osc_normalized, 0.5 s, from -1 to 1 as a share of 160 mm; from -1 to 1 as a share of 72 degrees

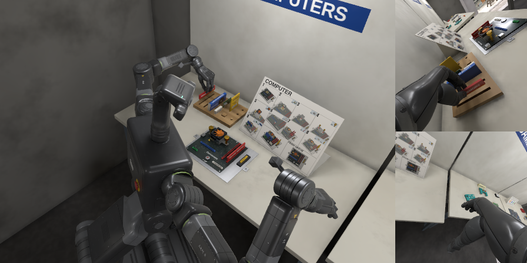R 340 -443 335, 0 0 -100, 100 0 0, 96, tips 15 -12 123, 21 106 124, 4 106 125, -13 107 122, -28 104 102. L 443 518 84, 7 -15 -99, -45 88 -16, 0, tips 15 -39 124, 24 -54 125, 6 -54 125, -10 -42 56, -22 -42 51. Base. Camera -128 -767 1110, 27 67 -69, 93 -37 1

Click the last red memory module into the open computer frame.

[0.002, 0.003, 0.000, 0.000, 0.000, 0.000, -1.00, 0.000, 0.000, 0.000, 0.000, 0.000, 0.000, 0.000, 0.000, 0.000, 0.000, 0.000, 0.000, 0.000, 0.000, 0.000, -0.038, -0.296, 0.326, 0.000, 0.000, -0.003, 1.00, 0.000, 0.000, 0.000, 0.000, 0.000, 0.000, 0.000, 0.000, 0.000, 0.000, 0.000, 0.000, 0.000, 0.000, 0.000, 0.000, 0.000, 0.000]
